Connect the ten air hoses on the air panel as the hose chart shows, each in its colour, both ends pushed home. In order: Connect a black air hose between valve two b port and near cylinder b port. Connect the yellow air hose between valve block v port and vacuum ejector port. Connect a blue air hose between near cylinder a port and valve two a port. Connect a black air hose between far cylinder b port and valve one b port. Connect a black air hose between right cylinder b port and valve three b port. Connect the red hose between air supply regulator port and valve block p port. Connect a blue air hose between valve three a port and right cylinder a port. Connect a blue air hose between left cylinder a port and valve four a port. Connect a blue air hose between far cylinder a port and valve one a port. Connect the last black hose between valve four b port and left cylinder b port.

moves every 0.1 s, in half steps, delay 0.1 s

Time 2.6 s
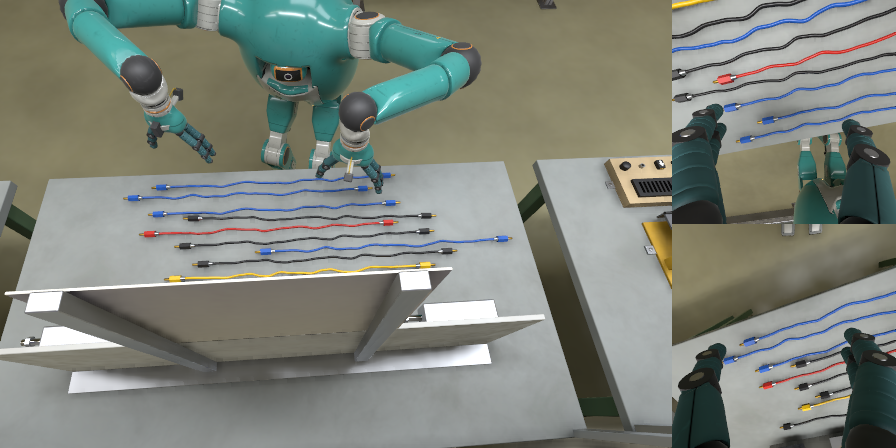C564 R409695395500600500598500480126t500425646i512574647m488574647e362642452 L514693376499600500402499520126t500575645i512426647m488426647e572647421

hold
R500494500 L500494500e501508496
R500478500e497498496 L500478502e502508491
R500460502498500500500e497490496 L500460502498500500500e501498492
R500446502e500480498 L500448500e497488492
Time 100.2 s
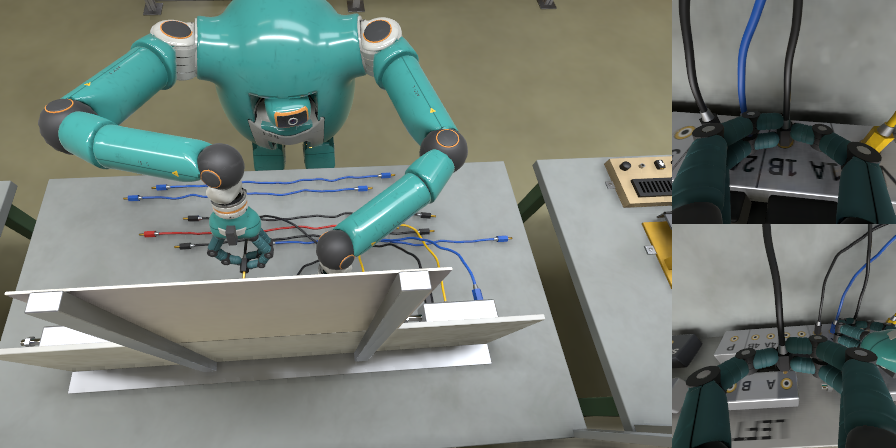C564 R460680316502594466600500506008t500486629i512509630m488514631e388633360 L503713297496595470600506505008t500515631i512492630m488488632e558653366

L499498506500500498500
hold
hold
hold
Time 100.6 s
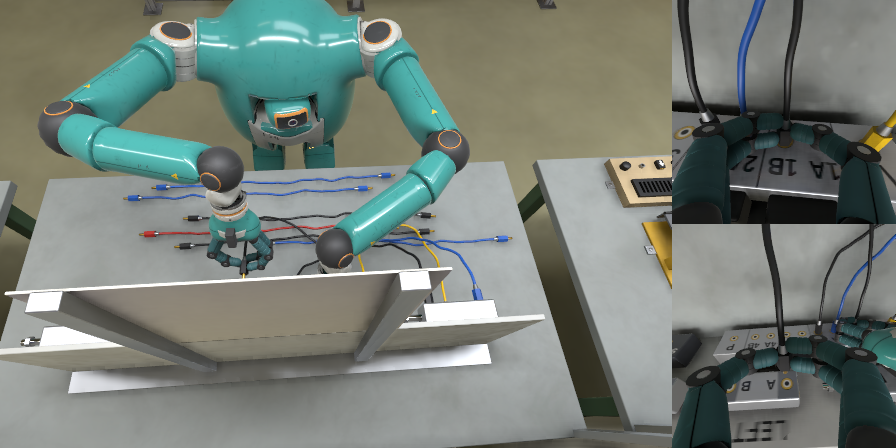C564 R460680315502594467600500506008t500486629i512509630m488514631e388633360 L503713297497595469600505506008t500515631i512492630m488488633e559652366

Lt500485489i500509494m500514491
L499500504t500496495i500498498m500502496
Lt500505499i500490500m500494498
Lt500506499i500489500m500493498
Lt500507500i500489501m500493499
Lt500503500i500492501m500496500
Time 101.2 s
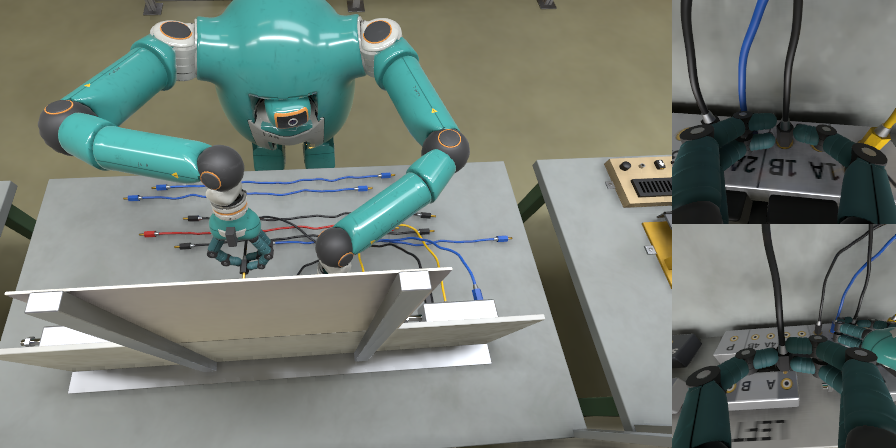C564 R460680316502594467600500506008t500486629i512509630m488514631e388633360 L503712298497595469600505505019t500519629i512483630m488483630e559652367

Li500498500m500499500
L500498500
L500492502
L501482506i500501500
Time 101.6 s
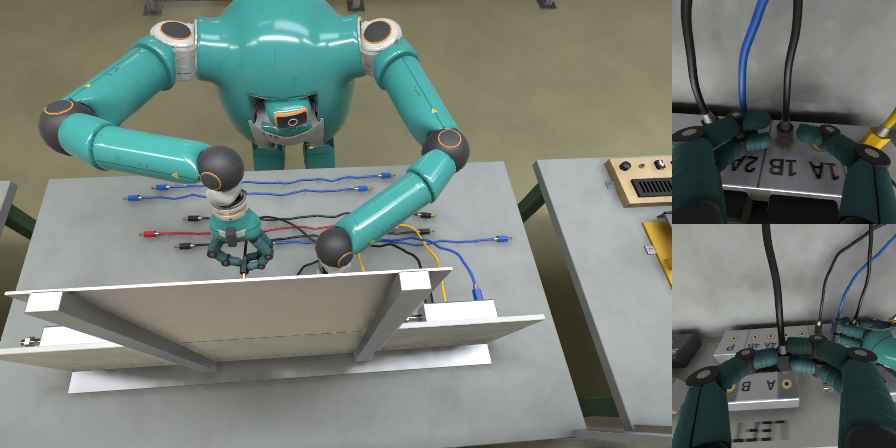C564 R460680315502594467600500506008t500486629i512509630m488514631e388633360 L503712298497595469600505505024t500521629i512479630m488480630e559652367

L502466510e507474505
L501450518
L505436536500496500500
R502502500 L508430551500492498500
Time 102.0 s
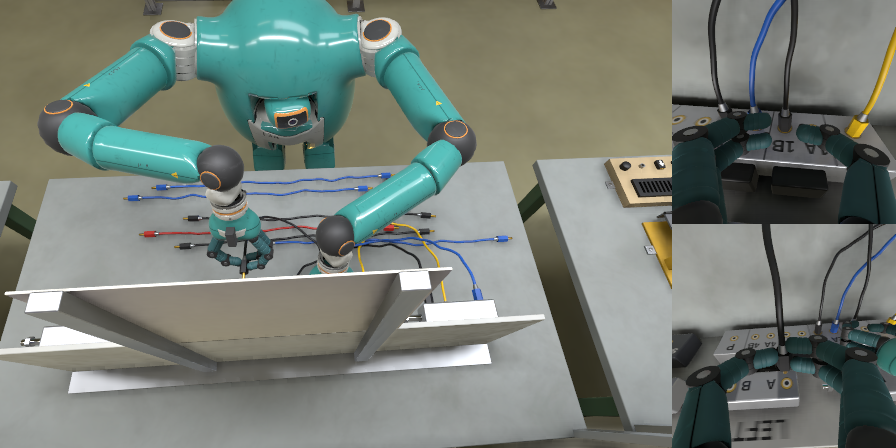C564 R460680315502594467600500506008t500486629i512509630m488514631e388633360 L503704301497595469600505506024t500521629i512480630m488480630e561647368

R508500499 L510430565500486498500
R518500499 L512436575502484498500
R536502499 L519442578501482496500
R557502498502498502500e553494488 L525448581499482496500e534458530
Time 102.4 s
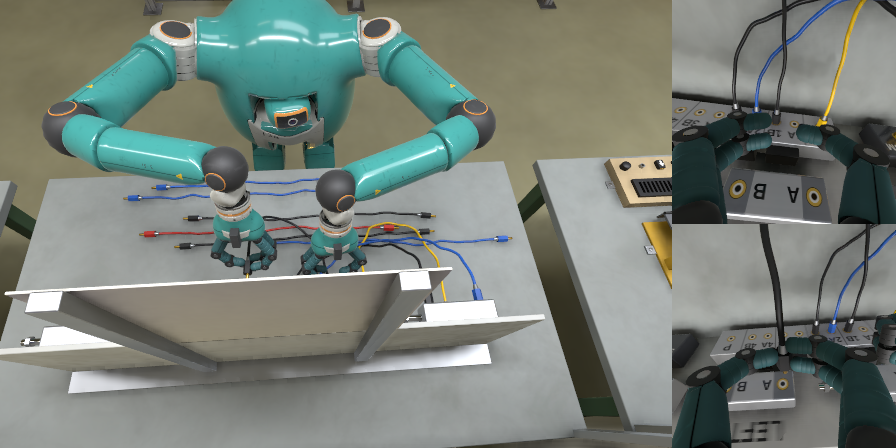C564 R462680315502594467600500506008t500486629i512509630m488514631e390633359 L506689316502595468599504516024t500521629i512480630m488480630e567639372

R577502496e573494487 L541468580499480496500e543466537
R591502495502500500500e585498486 L557492575499480496500e551482543
R595506495502500500500e592502491 L567518563502482498500e555498543
R590506491502500500500 L570532548502482498500
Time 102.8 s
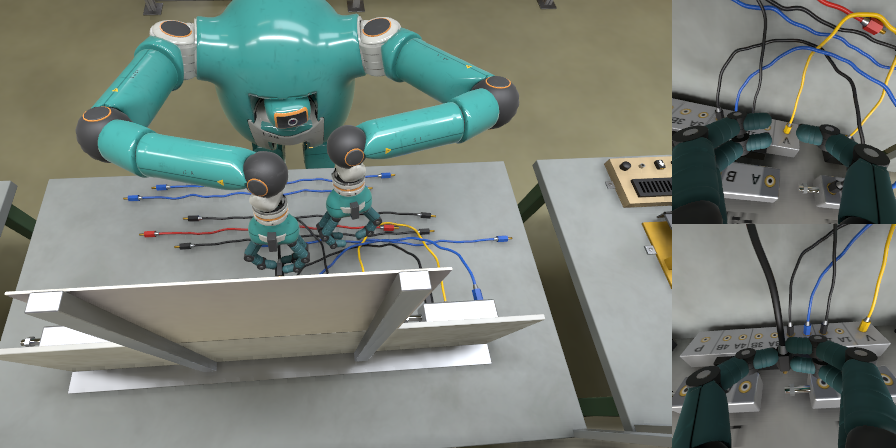C564 R480681314502595469600500507008t500486629i512509630m488514631e405632356 L516684333509594467595502530024t500521629i512480630m488480630e577632380

R565510478 L563532533502486498500
R538510464 L553524521500488498500
R517508468 L535516512500492498500
R506506479 L521510504500496498500
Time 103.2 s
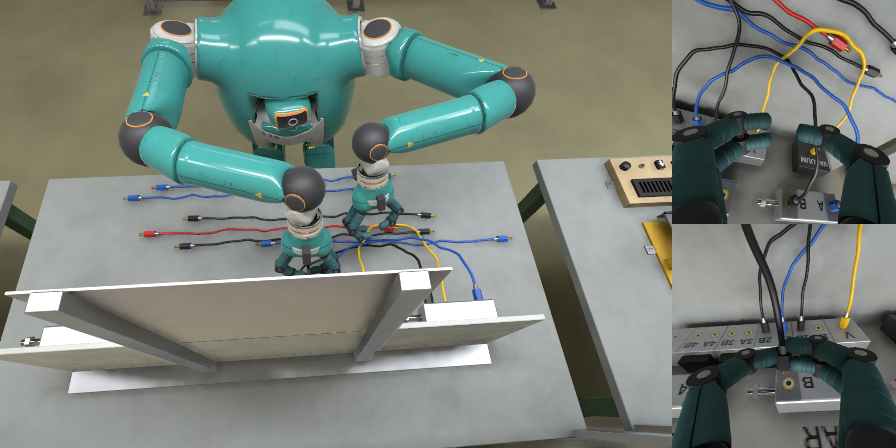C564 R492683309502595469600500507008t500486629i512509630m488514631e421634356 L529690340513594468592500540024t500521629i512480630m488480630e587634389

R500504488500500500500 L511504502
R499502494
hold
hold
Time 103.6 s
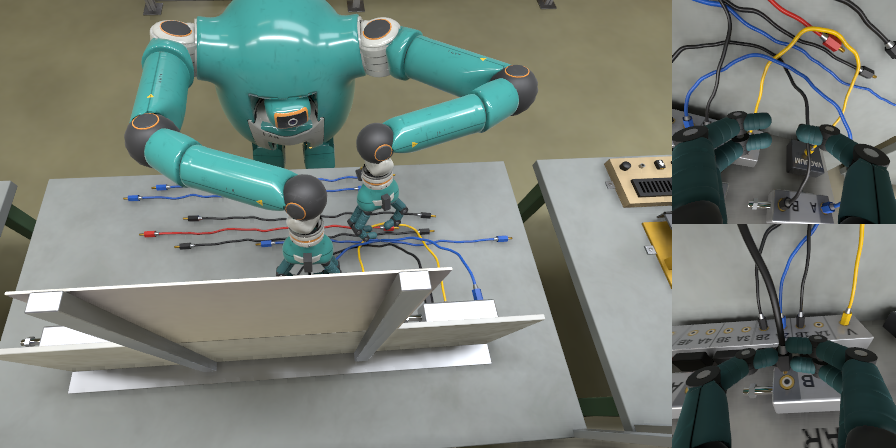C564 R492684307502595470600500507008t500486629i512509630m488514631e424635356 L531691340514594468591500541024t500521629i512480630m488480630e589634391

R500500500
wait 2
R502494491
R503492481
R503494481
R503500483
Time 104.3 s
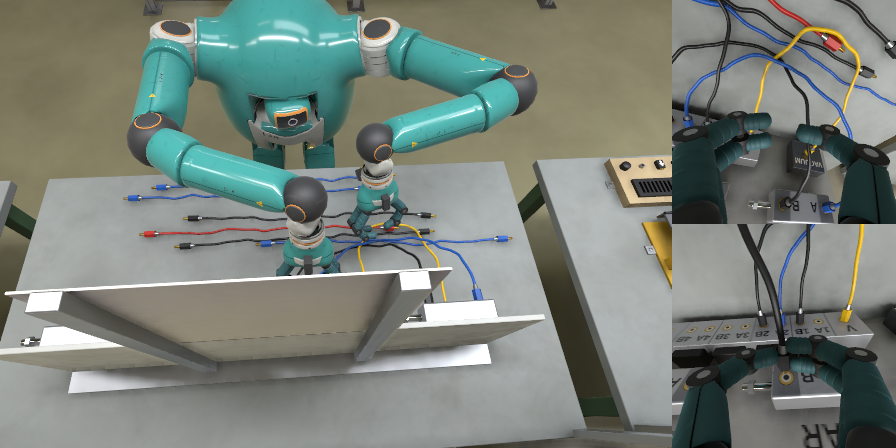C564 R493683305502595469600500507008t500486629i512509630m488514631e425635356 L531691340514594468591500541024t500521629i512480630m488480630e589634391

R501504482498498498500
R501508482
R501506484500500500500
R502500489
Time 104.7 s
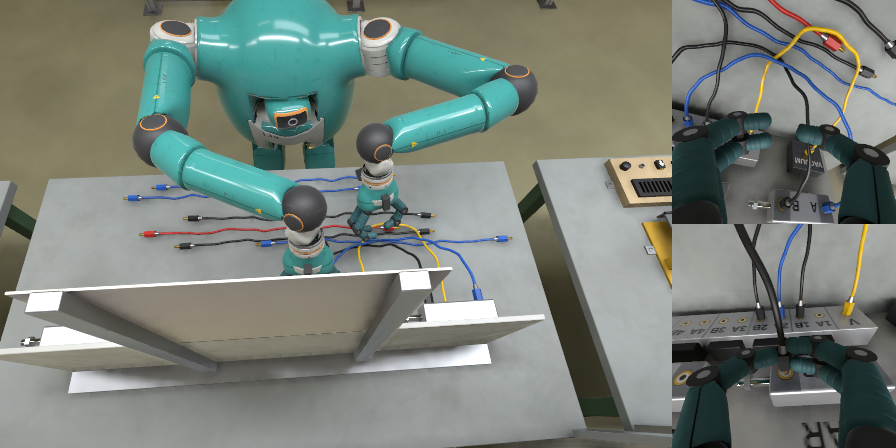C564 R493683301502595469600500508008t500486629i512509630m488514631e427636356 L531691340514594468591500541024t500521629i512480630m488480630e589634391

R500498490t500516490i500488493m500485492
R500500490t500518488i500486492m500484491
R500500490t500519487i500485491m500482490
hold
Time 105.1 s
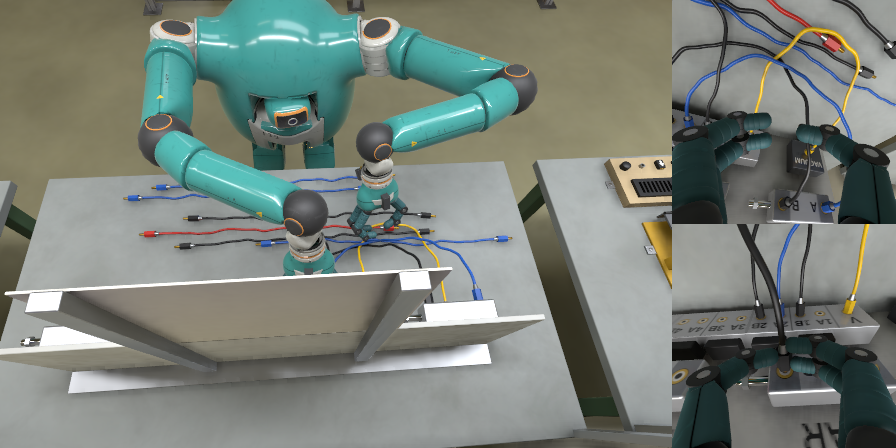C564 R493683300502595469600500508008t500486629i512509630m488514631e429636356 L530691340514594468591500541024t500521629i512480630m488480630e589634391

hold
R501500492m500482489
R499500486
R501500482
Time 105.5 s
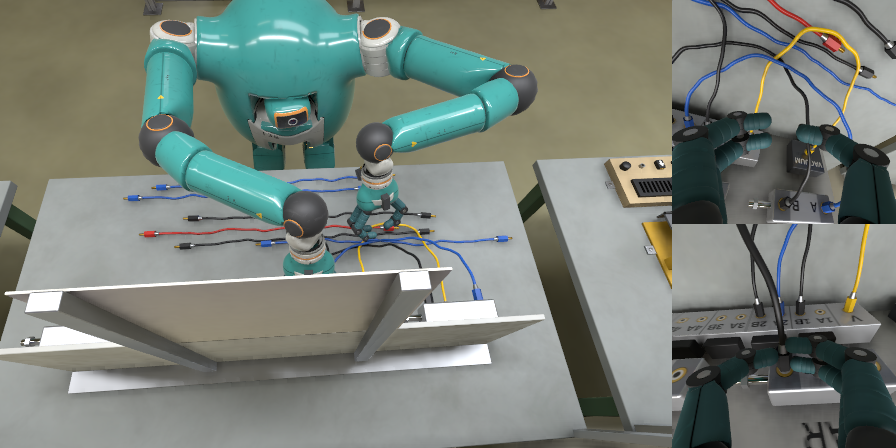C564 R493683299502595469600500508008t500486630i512509630m488514631e429636356 L530691340514594468591500541024t500521629i512480630m488480630e589634391

R500500480
R502500475 L501502496
R501500473
R500500480
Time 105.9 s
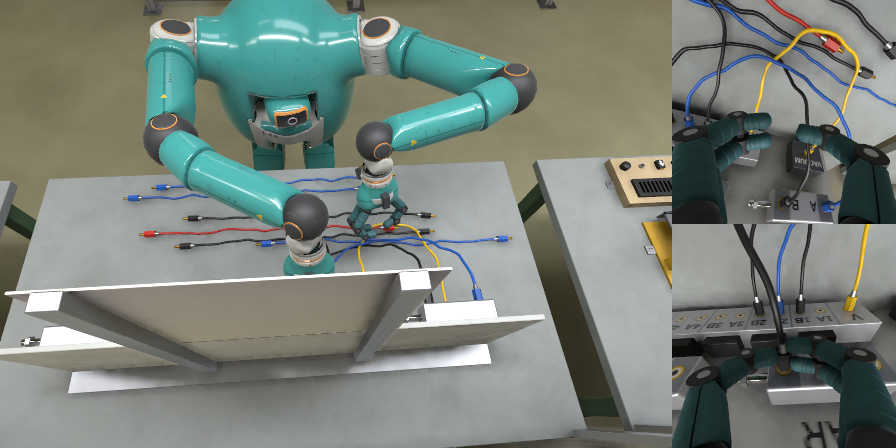C564 R493683297502595469600500508008t500486630i512509630m488513631e431637357 L530691341514594468591500541024t500521629i512480630m488480630e589634391

hold
hold
hold
R501500492
R500500502
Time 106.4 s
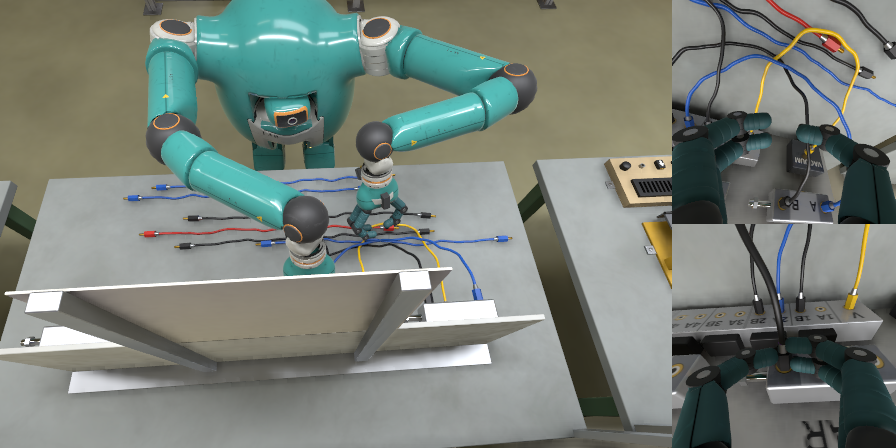C564 R493683297502595470600500508008t500486630i512509630m488513631e432637357 L530691341514594468591500541024t500521629i512480630m488480630e589634391

R499502504
hold
hold
Rt500520486
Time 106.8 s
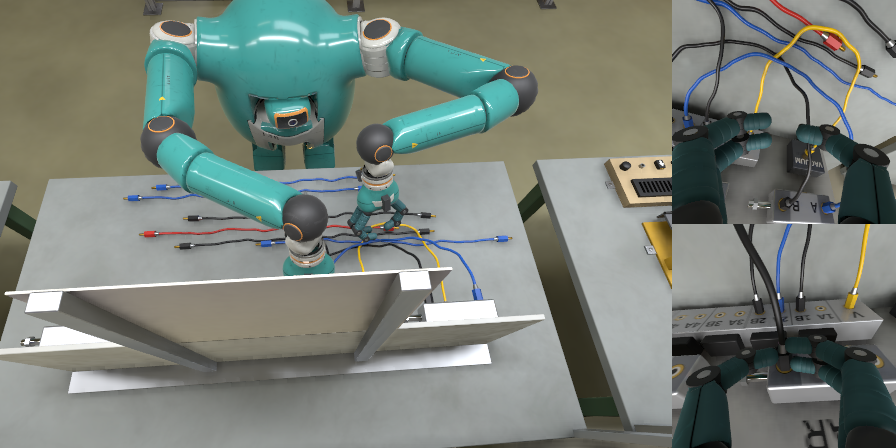C564 R493683297502595469600500507008t500486630i512509630m488514632e430637356 L531691340514594468591500541024t500521629i512480630m488480630e589634391

Rt500516489i500488493m500485491
Rt500506495i500498497m500494495
Rt500496500i500508500m500503499
Rt500493501i500510500m500506499
Rt500492501i500510500m500506499
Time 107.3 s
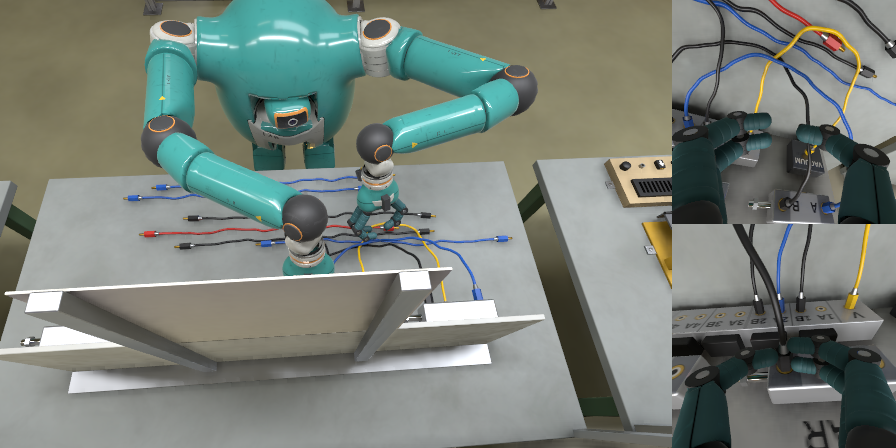C564 R493683298502595469600500507012t500484629i512513630m488515631e430637356 L531691340514594468591500541024t500521629i512480630m488480630e589635391

Rt500495500i500505500m500504500
Rt500499499i500502500
Rt500501500
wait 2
R500490502t500498500i500502500m500502500 L508500501500496500500t500502500i500498500m500498500
